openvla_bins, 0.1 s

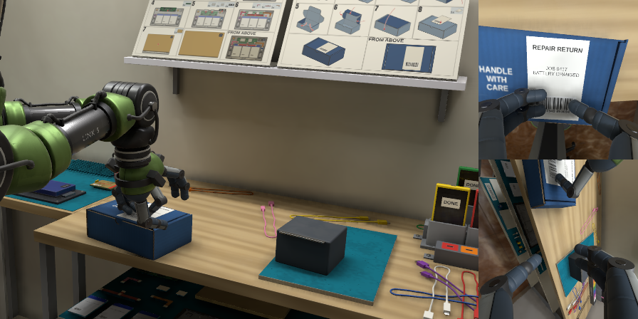R -131 92 988, 35 56 75, 42 -81 41, 50, tips 0 -34 145, 12 33 146, -12 33 147. L -223 127 1170, -2 96 28, 84 17 -52, 29, tips 0 22 129, 12 -24 132, -12 -24 131. Base. Camera 1308, 5 -97 -24

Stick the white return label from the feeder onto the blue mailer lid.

128 128 128 128 128 128 101 128 128 128 128 128 128 128 128 128 126 129 126 129 128 128 60 128 128 128 128 128 128 128 128 128 128 128 128
